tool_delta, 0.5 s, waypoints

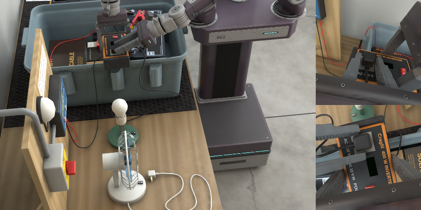R -187 1126 1390, 2 97 -22, -99 0 -13, 96. L -169 1093 1345, -89 45 -11, -13 0 99, 32. Camera 2036, -1 72 69, 100 2 0

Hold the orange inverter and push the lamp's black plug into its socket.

R499502495500500501490 L508498467499499501500
